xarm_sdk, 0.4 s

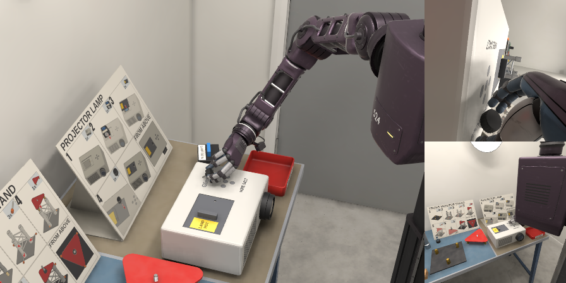R 368 -376 923, 83 -1 -56, 9 99 11, 38, tips 12 14 105, 20 64 105, 5 65 105, -9 35 54, -18 33 48. Base. Camera 641 911 1926, -17 -81 -57, -98 19 2
arm.set_servo_cartesian([368.2, -376.3, 923.2, 168.4, 55.1, 165.3])
arm.set_gripper_position(405)
arm.move_thumb(12.3, 13.6, 104.7)
arm.move_index(19.8, 64.2, 105.2)
arm.move_middle(5.0, 65.1, 104.9)
arm.move_ring(-8.7, 34.7, 54.2)
arm.move_little(-18.4, 33.4, 48.5)
base.move(0.0, 0.0, 0.0)

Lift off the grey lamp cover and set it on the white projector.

arm.set_servo_cartesian([369.4, -371.9, 944.8, 168.2, 53.3, 164.9])
arm.move_thumb(12.2, 13.5, 104.6)
arm.move_index(19.8, 65.0, 105.2)
arm.move_middle(4.9, 66.0, 104.8)
arm.move_ring(-8.7, 33.8, 55.3)
arm.move_little(-18.3, 33.4, 48.8)
